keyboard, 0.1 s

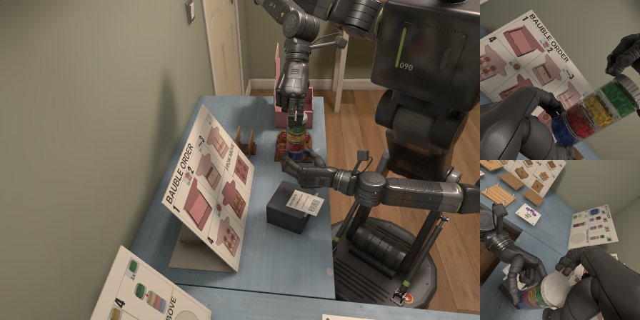R 112 518 778, -3 100 0, -25 -1 -97, 60, tips 15 9 124, 24 85 126, 6 84 125, -10 40 66, -21 39 60. L 110 640 770, -40 0 92, 92 0 40, 45, tips 13 -14 124, 23 -74 126, 6 -74 125, -10 -38 58, -22 -42 51. Base. Camera 829, -5 64 76, 100 7 0

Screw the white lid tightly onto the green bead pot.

R> q8 x1 L> x15
